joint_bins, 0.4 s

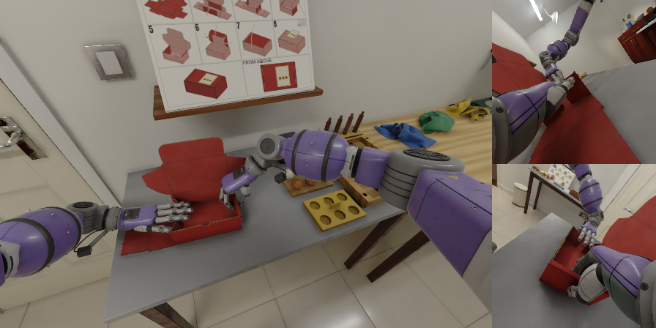R joints 90 38 -82 79 106 -56 -58, 513 -82 42, -4 4 -100, 7 100 4, 4, tips 14 37 122, 24 56 124, 6 57 123, -10 43 54. L joints 86 33 -100 42 -11 72 57, 511 132 -12, -2 -53 -85, 6 85 -53, 29, tips 55 -104 74, 27 -143 97, 5 -154 102, -18 -145 98. Torso joints 440. Base. Head -15 42. Camera 160 -22 531, 72 -19 -67, -26 -97 0

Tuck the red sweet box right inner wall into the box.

133 122 120 127 115 124 142 0 128 127 129 128 129 129 128 130 129 128 128 128 127 127 128 125 128 129 128 71 128 128 128 128 127 127 128 128 128 128 129 129 128 128 128 128 128 128
